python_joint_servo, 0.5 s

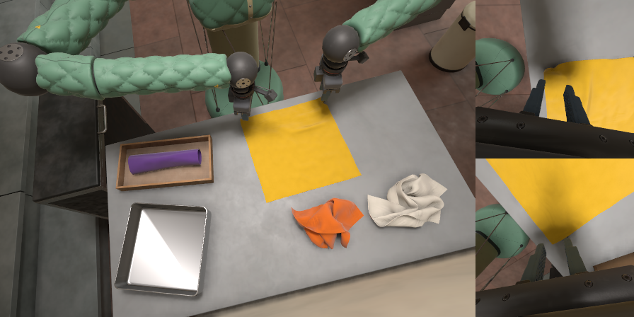R joints 101 38 -105 127 91 -78 18, 583 -62 78, 0 0 -100, 94 -35 0, 30. L joints 102 55 -107 131 -90 80 -28, 580 202 80, 0 1 -100, 97 -23 0, 31. Torso joints 570. Base. Camera 1028 -109 830, -36 -2 -93, 21 97 -10
right.servo_j([1.760, 0.666, -1.838, 2.208, 1.595, -1.364, 0.306])
right.gripper.move(0.030)
left.servo_j([1.784, 0.957, -1.873, 2.282, -1.573, 1.400, -0.491])
left.gripper.move(0.031)
torso.move(0.570)
base.move(0.000, 0.000, 0.000)

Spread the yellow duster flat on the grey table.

right.servo_j([1.753, 0.666, -1.827, 2.207, 1.596, -1.374, -0.004])
left.servo_j([1.787, 0.955, -1.873, 2.279, -1.566, 1.398, -0.293])
